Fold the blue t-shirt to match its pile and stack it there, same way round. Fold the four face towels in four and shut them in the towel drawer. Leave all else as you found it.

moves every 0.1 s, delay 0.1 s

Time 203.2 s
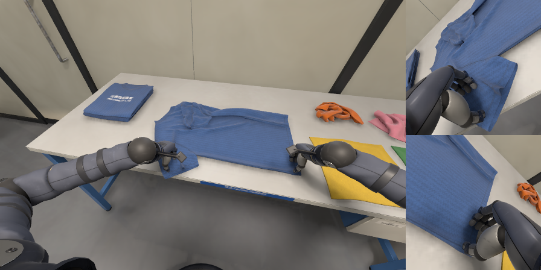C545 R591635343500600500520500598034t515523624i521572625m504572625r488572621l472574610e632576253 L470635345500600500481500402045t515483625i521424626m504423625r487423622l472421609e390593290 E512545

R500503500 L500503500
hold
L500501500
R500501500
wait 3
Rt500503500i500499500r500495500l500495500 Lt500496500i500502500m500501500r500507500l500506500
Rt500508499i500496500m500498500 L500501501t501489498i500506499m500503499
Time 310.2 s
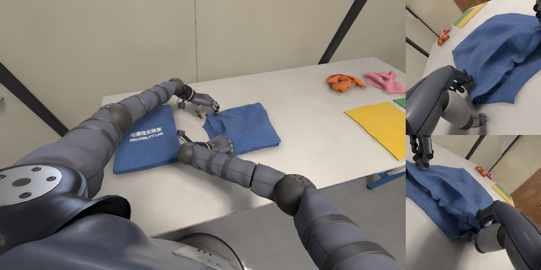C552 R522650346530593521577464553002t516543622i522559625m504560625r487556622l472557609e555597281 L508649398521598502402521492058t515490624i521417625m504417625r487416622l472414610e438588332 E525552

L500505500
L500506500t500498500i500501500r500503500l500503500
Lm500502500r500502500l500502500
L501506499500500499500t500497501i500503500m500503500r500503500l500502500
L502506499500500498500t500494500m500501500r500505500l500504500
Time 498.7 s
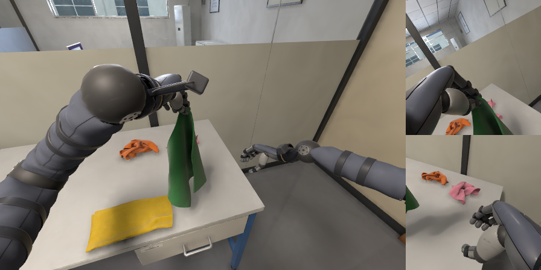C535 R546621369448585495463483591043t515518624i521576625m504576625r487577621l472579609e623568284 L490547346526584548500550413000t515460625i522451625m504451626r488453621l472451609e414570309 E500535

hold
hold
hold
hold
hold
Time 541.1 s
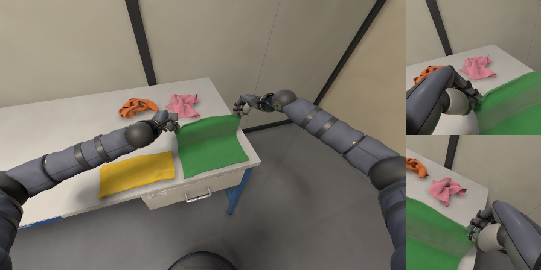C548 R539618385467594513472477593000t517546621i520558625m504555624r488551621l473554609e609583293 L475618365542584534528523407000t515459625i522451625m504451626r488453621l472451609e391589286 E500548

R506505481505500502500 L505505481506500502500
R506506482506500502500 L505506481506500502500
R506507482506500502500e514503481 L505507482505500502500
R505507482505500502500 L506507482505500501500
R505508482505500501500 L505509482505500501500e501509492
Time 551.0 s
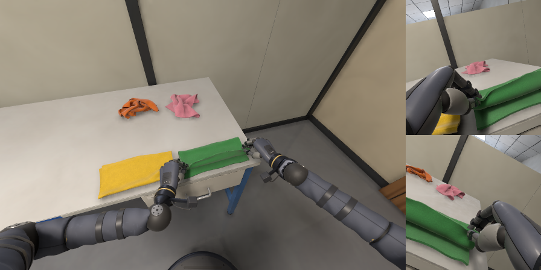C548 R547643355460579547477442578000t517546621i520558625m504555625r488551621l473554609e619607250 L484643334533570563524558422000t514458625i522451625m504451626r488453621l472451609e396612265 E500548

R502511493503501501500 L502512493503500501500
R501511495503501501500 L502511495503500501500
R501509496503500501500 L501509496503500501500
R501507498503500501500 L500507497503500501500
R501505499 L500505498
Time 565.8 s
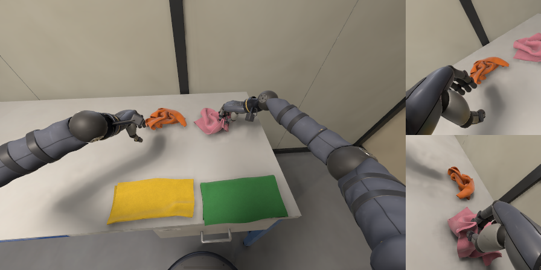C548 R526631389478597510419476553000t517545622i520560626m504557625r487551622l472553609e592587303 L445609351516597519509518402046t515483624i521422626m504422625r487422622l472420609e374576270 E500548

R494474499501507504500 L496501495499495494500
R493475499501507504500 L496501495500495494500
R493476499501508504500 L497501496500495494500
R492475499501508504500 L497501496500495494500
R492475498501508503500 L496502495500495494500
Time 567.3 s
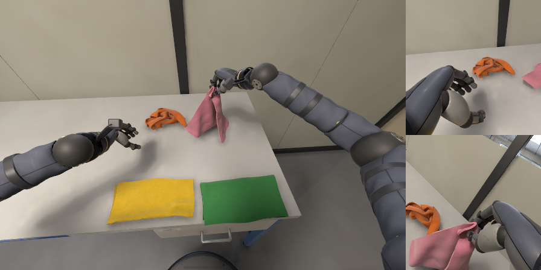C548 R513590388468590528456459580000t516545621i520560626m504557625r487551622l472553609e599574304 L442612344542585531543512410046t515484624i521422626m504423625r487422622l472420609e369574257 E500548

R492475496502506503500 L501502496502495495500
R493475495501506503500 L500502496502495495500i500501500l500501500
R493476495501506502500 L500502496501495495500
R494475495502505502500 L501502496501495496500
R494475494502505503500 L501502496502495496500
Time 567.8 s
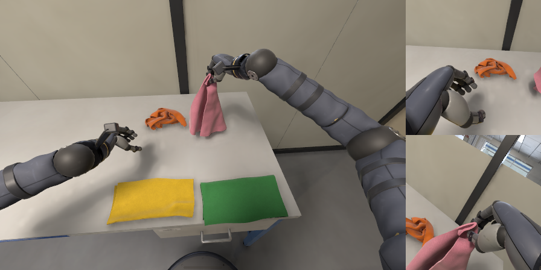C548 R509576386467588535467455583000t516545621i520560626m504558625r487551622l472553609e596572306 L442613342546580538552510415046t515484624i521423626m504423625r487422622l472420609e368575254 E500548

R494476493501505503500 L501502496502495496500
R493476492501505502500 L500502496502495496500
R493476492502505502500e494489505 L501502496502495496500t500499500
R493476491502505502500 L501502496502495496500
R493476491502506502500 L501503495502494495500
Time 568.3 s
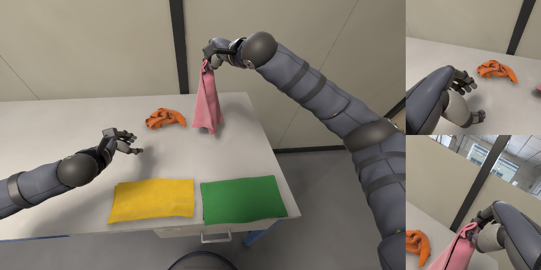C548 R505563382466585541478451584000t516545621i520560626m504558626r487551622l472553609e593568309 L442614341548575546561509421046t515483624i521423626m504423625r487422622l472421609e368577253 E500548

R492477491502506502500 L501503495503493494500
R491478490502506502500m500490495 L502503494504493494500m500501500r500501500
R490480489502507502500 L502504493505492493500
R489484489501507501500 L502505492505490492500
R489492491500507500500 L503505492506489492500e506517499
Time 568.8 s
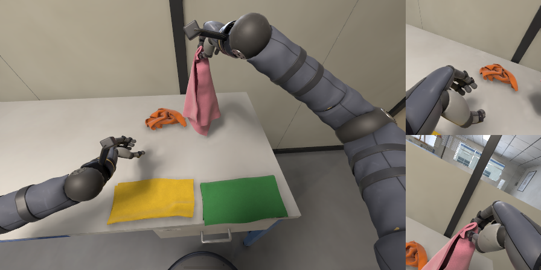C548 R500551377468582548490447584000t516545621i520560626m503557625r487551622l472553609e588564312 L443616338549565558572506431045t515483624i521423626m504424625r487423622l472421609e369581251 E500548

R490500493500506500500 L505505493507489492500e508520500
R491507494500505500500 L507506493507490491500
R492511495500504500500 L508506493507490492500
R494513496500503500500e495504501 L507505494507491493500
R495511497500503500500e496503501 L506504495506492494500
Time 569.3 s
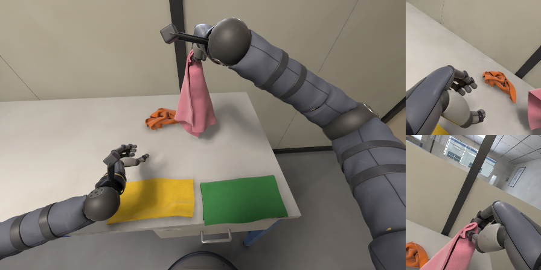C548 R495553374473582550499447585000t515545621i520560626m503557625r487551622l472553609e581563314 L446618334545549575585502448045t515483624i521423626m504424625r487423622l472421609e375593250 E500548

R496509497e495502501 L505503496504494496500
R497507498500501500500 L504502497503496498500
L502501499502498499500
hold
hold
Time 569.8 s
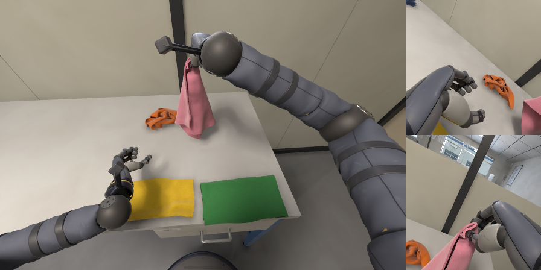C548 R494557373474582551501447585000t515545621i520560626m503557625r487551622l472553609e579564314 L448618333541542581589500455045t515483624i521423626m504424625r487423622l472421609e379601249 E500548

hold
R500500500 E500498
E500484
E500467
E500457
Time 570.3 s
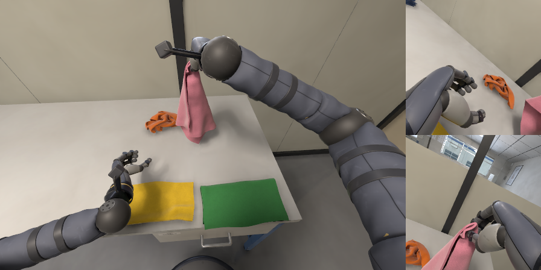C546 R494558372474582551501447585000t515545621i520560626m503557625r487551622l472553609e579565314 L448619333541542581589500455045t515483624i521423626m504424625r487423622l472421609e379601249 E500546

E500466
hold
hold
hold
hold
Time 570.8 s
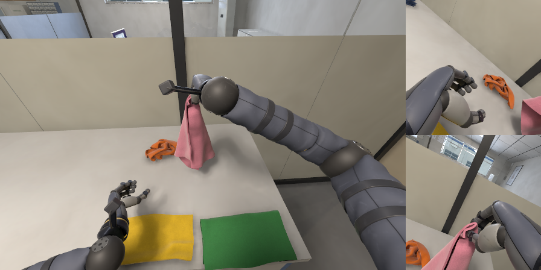C538 R494561371474582551501447585000t515545621i520560626m503557625r487551622l472553609e579568313 L448622331541542581589500455045t515483624i521423626m504424625r487423622l472421609e379604247 E500538

hold
hold
hold
hold
hold
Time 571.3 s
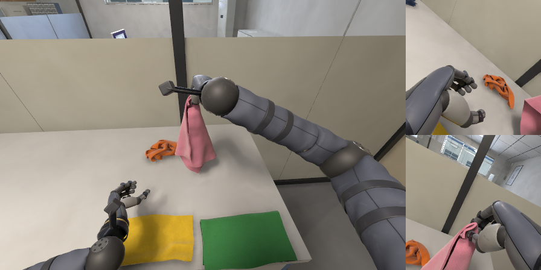C538 R494561371474582551501447585000t515545621i520560626m503557625r487551622l472553609e579568313 L448622331541542581589500455045t515483624i521423626m504424625r487423622l472421609e379604247 E500538

hold
hold
hold
hold
hold
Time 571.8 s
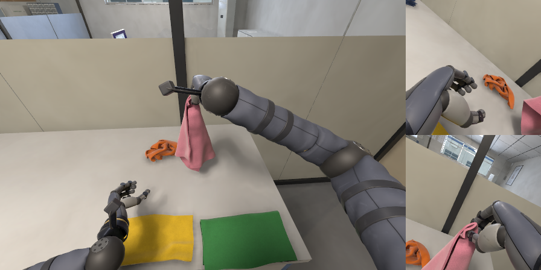C538 R494561371474582551501447585000t515545621i520560626m503557625r487551622l472553609e579568313 L448622331541542581589500455045t515483624i521423626m504424625r487423622l472421609e379604247 E500538

hold
hold
hold
hold
hold
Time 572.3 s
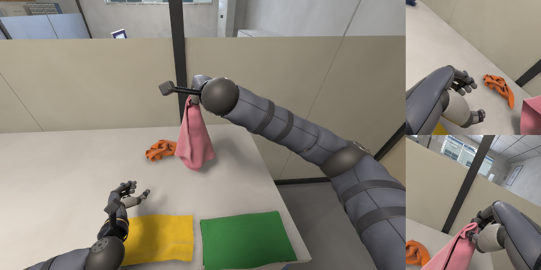C538 R494561371474582551501447585000t515545621i520560626m503557625r487551622l472553609e579568313 L448622331541542581589500455045t515483624i521423626m504424625r487423622l472421609e379604247 E500538

hold
hold
hold
hold
hold
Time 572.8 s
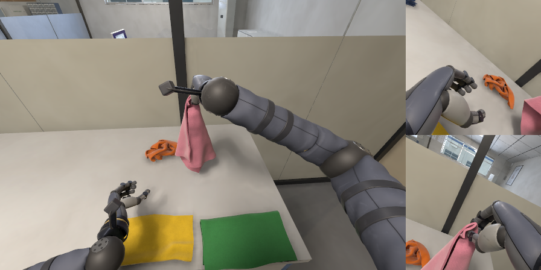C538 R494561371474582551501447585000t515545621i520560626m503557625r487551622l472553609e579568313 L448622331541542581589500455045t515483624i521423626m504424625r487423622l472421609e379604247 E500538

hold
hold
hold
hold
hold
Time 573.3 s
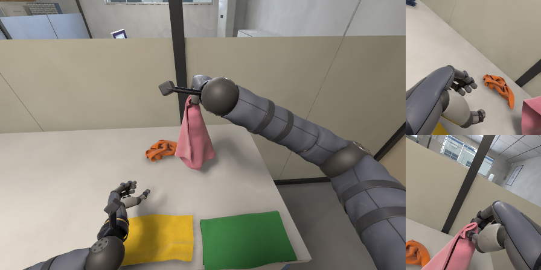C538 R494561371474582551501447585000t515545621i520560626m503557625r487551622l472553609e579568313 L448622331541542581589500455045t515483624i521423626m504424625r487423622l472421609e379604247 E500538

R499500500500501500500 L501499500
R497500501500503500500 L501499500501499499500i500501500l500501500
R495500503500504500500 L502498500502497499500
R494500504500504500500 L503498500502496499500t500499500i500501500
R493500504500506500500 L505497500503496499500
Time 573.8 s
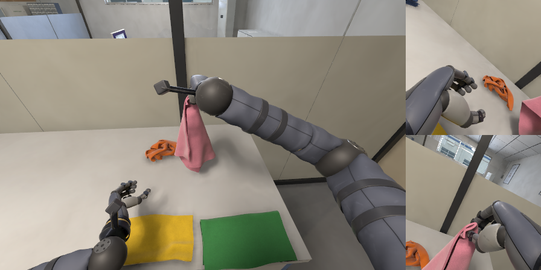C538 R492561372477582552504447585000t515545621i520560626m503557625r487551622l472553609e577567314 L448621332539540583590500457044t515483624i521424626m504424625r487423622l472421609e381606247 E500538

R492500505500507500500 L507496499503496499500
R490501505500507500500 L507496499503495498500
R490501505501507500500 L508497500504494498500i500501500r500501500
R491502505500507500500 L509497501504494499500m500501500e522521499
R492502505500507500500 L510496501504494499500t500499500m499500500r500501500l500501500e524522497
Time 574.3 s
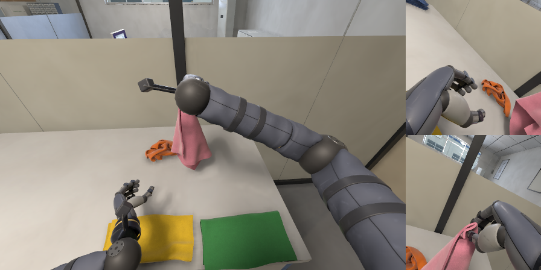C538 R488561375483582555515447584000t515545621i520560626m503557625r487551622l472553609e568566315 L452619332532534589594500466043t515482624i521425626m504424625r487423622l472421609e388614249 E500538

R492502504500507500500 L510496500504494499500m500501500e524521498
R492503503500507500500 L510497500504494499500i500501500r500501500e525520499
R493505503501506500500 L511498502504494499500i500500499e527519499
R493506503501506500500 L512497503504494499500t500499500i500501500e528517500
R494507503500505500500 L513497504503494499500e529516501
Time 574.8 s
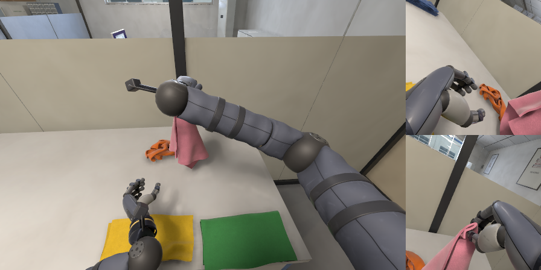C538 R484563377490582557525447581000t515545621i520560626m503557625r487551622l472553609e558565316 L457617333522527594597500477041t515481624i521426625m504425625r487425622l472422609e402625248 E500538

R494508503500505500500 L513497504503494499500e529515501
R494508502500505500500 L512498504503495499500e526513500
R496507501500504500500 L510499503503496500500i500499500e523510499
R497505501e496497500 L507499502502497500500e518507497
R498503501500501500500e498493500 L505499501501498500500e514505496
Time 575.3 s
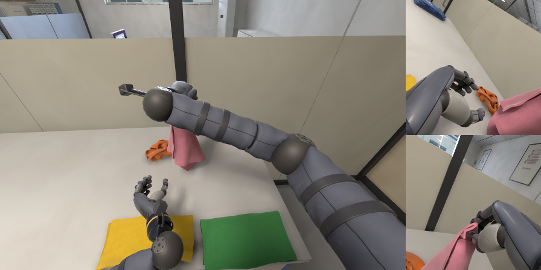C538 R481568379495582557532447579000t515545621i520560626m503557625r487551622l472553609e552566316 L463616335513521597599500487040t515481624i521426626m504425625r487425622l472422609e416633248 E500538

R500501500500501500500 L503499501501499500500
R500500499
hold
hold
hold
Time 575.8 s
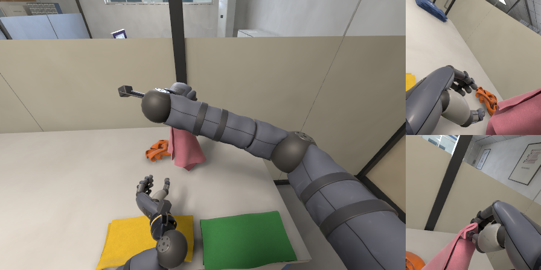C538 R480568379496582557532447579000t515545621i520560626m503557625r487551622l472553609e551564316 L464616335512521597599500488041t515481624i521425626m504425625r487425622l472422609e420634247 E500538

hold
hold
hold
hold
hold
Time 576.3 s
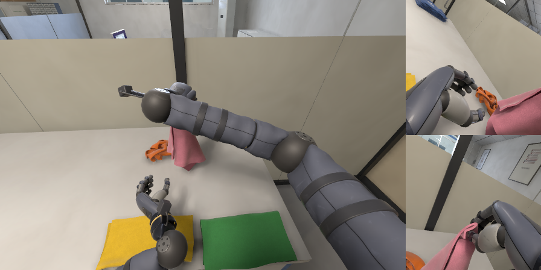C538 R480568379496582557532447579000t515545621i520560626m503557625r487551622l472553609e551564316 L464616335512520597599500488041t515481624i521425626m504425625r487425622l472422609e420634247 E500538

hold
hold
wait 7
L503499501i500501500m500501500l500501500e507503498
L506499503500499500500t500499500m499500500r500501500e513504498
L508500506500498500500m500501500e515504503
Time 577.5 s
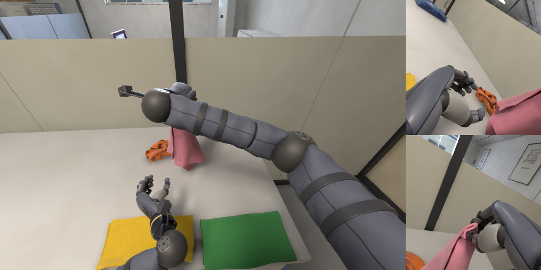C538 R480568379496582557532447579000t515545621i520560626m503557625r487551622l472553609e551564316 L464616336512520597599500488041t515481624i521425626m504425625r487425622l472422609e421635247 E500538

L510500508500498500500i500501500m500500501r500501500l500501501
L512499511500497500500m500501500r500501500
L513498514501496500500i500501500r500501500l501502500
L511499517501496500500t500499500m500502500r500501500
L509499518501496500500i500501500m501500500r500501500l500501500
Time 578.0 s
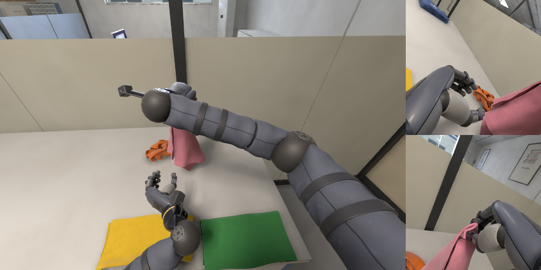C538 R480568379496582557532447579000t515545621i520560626m503557625r487551622l472553609e551564316 L470615341507520598600500493039t515480624i521427626m504426625r488426622l472424609e431636251 E500538

L504499519501495500500m500501500
L500500519501494499500
L497500519501494499500e510495516
L496500519501495500500
L495500520
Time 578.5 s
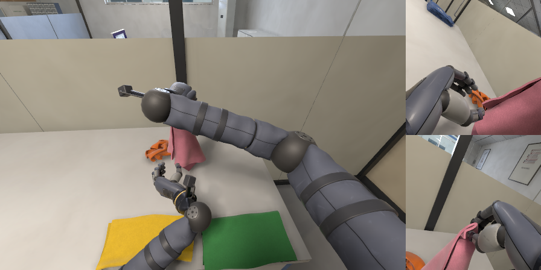C538 R480568379496582557532447578000t515545621i520560626m503557625r487551622l472553609e551564316 L471615351497518598600499503037t515479624i521428626m504427625r488427622l472425609e440635260 E500538

L496500519
L496499516500500500500
L497499513
L498500510
L499500507
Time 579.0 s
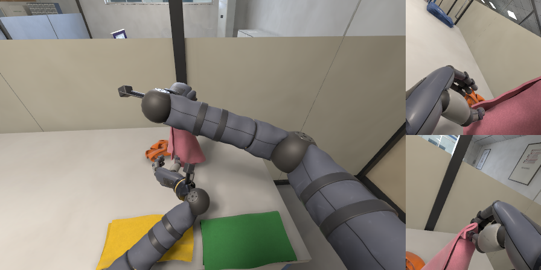C538 R480568379496582557532447579000t515545621i520560626m503557625r487551622l472553609e551564316 L468615361494517598600500506037t515479624i521428626m504427625r488427622l472425609e441633265 E500538

L499500503
hold
hold
L501500500t500497500i500502500m500501500r500502500l500502500
L502500500t500491498i500505499m500502499r500505500l500505500
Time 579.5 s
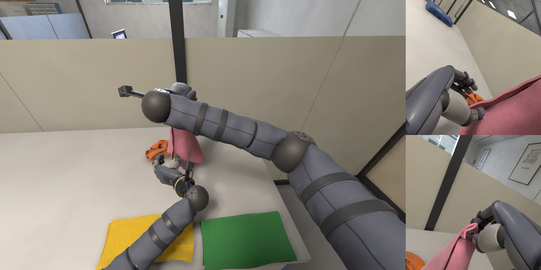C538 R480568379496582557532447579000t515545621i520560626m503557625r487551622l472553609e551564316 L468615363495517598600499506037t515479624i521428626m504427625r488427622l472425609e441633266 E500538

L502499500t500498500i500502500m500501500r500504500l500504500
L502499500t500491498i500506499m500503499r500505500l500505500
Lt500500501i500502501m500502501r500503500
L501500500t500498500i500504500m500504500r500504500l500504500
L502500500t500499501i500503500m500504500
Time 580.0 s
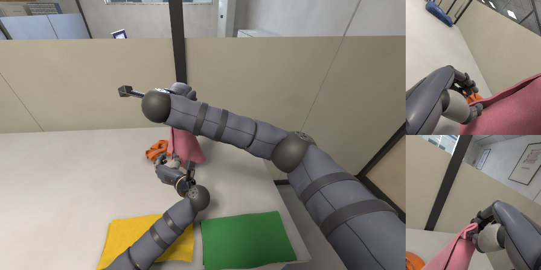C538 R480568379496582557532447579000t515545621i520560626m503557625r487551622l472553609e551564316 L469615363495517598600499506025t515472624i521434626m504431625r488434622l472432609e442632267 E500538

Lm500505500
Lt500497500i500503500m500501500
Lt501490497i500507498m500502499r500503500l500503500
Lt500499500i500501500m500501500
L501500500t500492498i500503499m500503500r500505500l500505500
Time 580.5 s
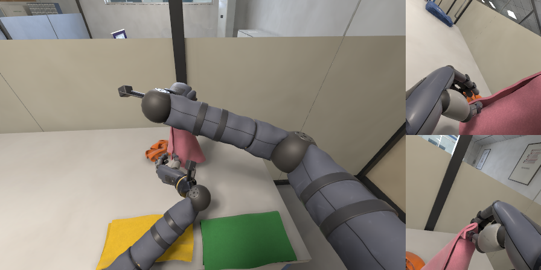C538 R480568379496582557532447579000t515545621i520560626m503557625r487551622l472553609e551564316 L469615363495517598600499506012t516465623i521441624m504435625r488437622l472435609e443632267 E500538

Lt499503502i500498501m500502501r500501500l501500500
Lt500498500i500501500m500501500r500503500l500503500
Lt501490497i500506499m500503499r500503500l500503500
Lt500499500i500501500m500501500
Lt500495499i500502500m500502500r500502500l500502500
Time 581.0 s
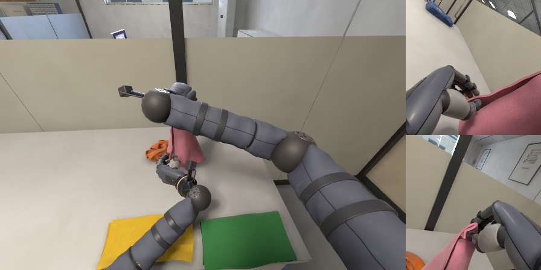C538 R480568379496582557532447579000t515545621i520560626m503557625r487551622l472553609e551564316 L470615363495517598600500506004t516460622i521443624m504439625r488442622l472440610e443632267 E500538

Lt499505502i500498501m500499501
Lt500497499i500502499m500501499r500501500l500502500
Lt501490497i500506498m500504499r500502500
Lt502482493i499510497m500506498
L501500500t502480491i499512496m500506498
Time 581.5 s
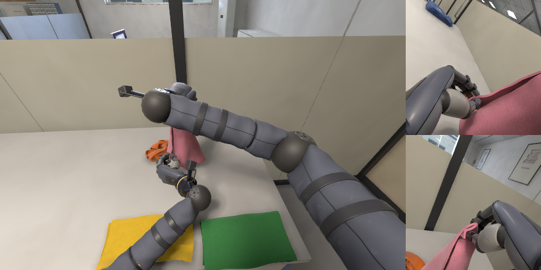C538 R480568379496582557532447579000t515545621i520560626m503557625r487551622l472553609e551564316 L470615363495517598600499506001t516458623i521443624m504441624r488445622l472443610e443632267 E500538

Lt503476488i499515494m501506497r500501500l500501500
Lt503475488i499516494m501506498r500501500l500502500
Lt503475487
Li499517493r500502500
Lt503474487m500506498l500502500
hold
Li500518493m500507497r500501500
Lr500501500
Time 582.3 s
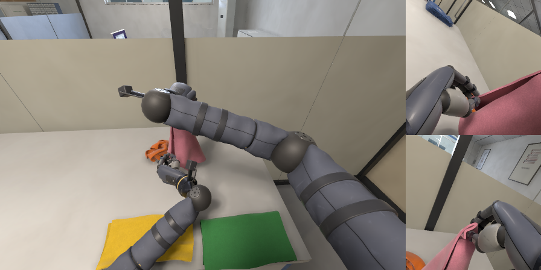C538 R480568379496582557532447579000t515545621i520560626m503557625r487551622l472553609e551564316 L470615363495517598600500506000t515457623i520443625m504444624r488448622l472446610e443632267 E500538

hold
Lt503473486i498519492r500501500l500501500
Lm501506497
hold
hold
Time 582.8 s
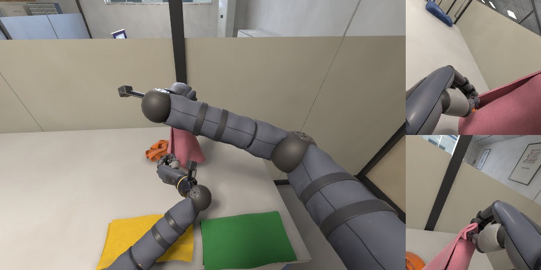C538 R480568379496582557532447579000t515545621i520560626m503557625r487551622l472553609e551564316 L470615363495517598600499506000t515456623i516444625m504446623r488449622l472447610e443632267 E500538

hold
hold
hold
hold
hold
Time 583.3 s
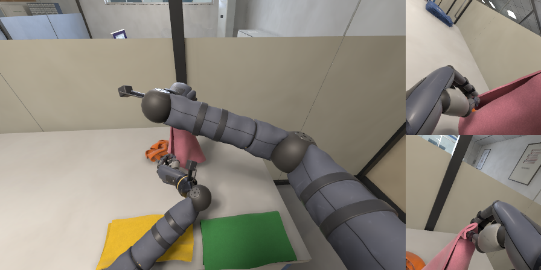C538 R480568379496582557532447579000t515545621i520560626m503557625r487551622l472553609e551564316 L470615363495517598600499506000t515456623i516444625m504446624r488449622l472447610e443632267 E500538

hold
hold
R502499500 L499498499499502500500
R504499500500499501500 L498496499498504501500
R507498499499499502500 L496495499497506501500e486500500
R510498499499498502500 L494493499495507501500e483499500
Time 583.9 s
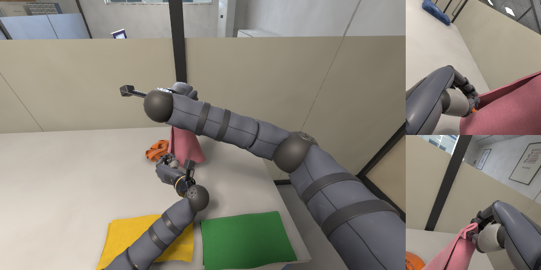C538 R482568379494582557532448579000t515545621i520560626m503557625r487551622l472553609e552564316 L469614363498519598600500502000t515456623i517444625m504446624r488449622l472447610e442632266 E500538

R512498499499497502500 L493491499494509502500
R514498499499498503500 L493489499493511502500
R515498498498498503500 L493488499493512503500
R515499498498498503500 L493487500493512504500
R515499498499498504500 L494488500493512504500
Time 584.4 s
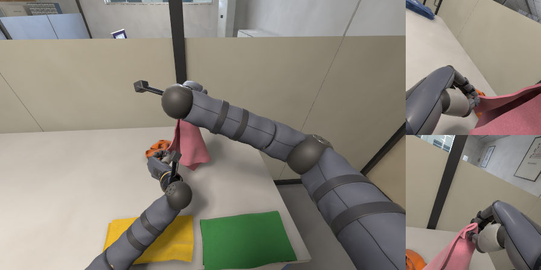C538 R489567378488583554531451582000t515545621i520560626m503557625r487551622l472553609e561566316 L466610363516532594598503482000t515456623i517444625m504446624r488449622l472447610e431631266 E500538

R515499499499498504500 L495487500493512504500
R515499499498498504500 L496486500493512505500e479490508
R515500498498498504500 L497486501494511505500e480489510
R515500498498498504500e518501497 L498486501494511505500
R515501498498499504500 L499486501494512506500
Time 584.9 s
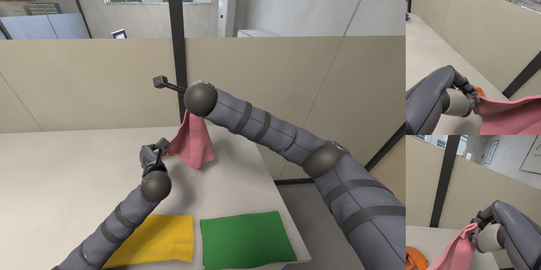C538 R497567377479583551532456584000t515545621i520560626m503557625r487551622l472553609e570569314 L465603362532545583591508460000t515456623i517444625m504446624r488449622l472447610e420627269 E500538

R516501498499499504500 L499485501495512506500
R516503497499499504500 L500485502495512506500
R516504498498499504500 L501484502495512506500
R516505498498500505500 L501483503496512507500
R517506497498500505500 L501484503496511507500
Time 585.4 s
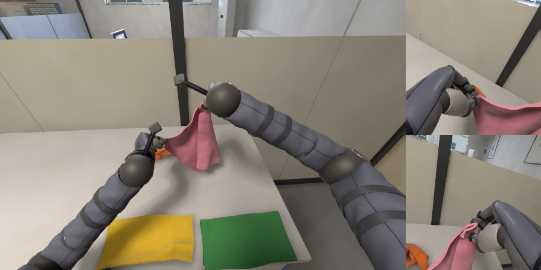C538 R505568376472583548533461586000t515545621i520560626m503557625r487551622l472553609e580572312 L465595363544557569579513440000t516456623i517444625m504446624r488449622l472447610e412620275 E500538

R517507497498500505500 L501484503496511507500
R516508497499500505500 L502483504496512508500e488480515
R516509497499501505500 L503482504497511508500e489478516
R516509497498501506500 L504482504498511509500
R515511497498501507500 L504481504498510510500
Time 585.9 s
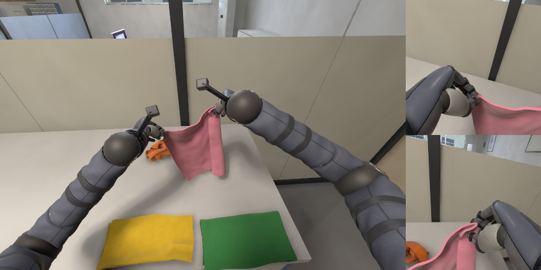C538 R514573374464581546537467587000t515545621i520560626m503557625r487551622l472553609e589578307 L467586365548568555562519424000t516456623i516444625m504446624r488449622l472447610e407610283 E500538

R514512496499501508500 L505480505498509510500
R513513496499502509500e516512487 L507480505498508511500
R512516496499504510500e514513487 L511479506498507512500
R510518495500506510500 L514479506499506512500
R508520496501508510500 L516480507500505511500
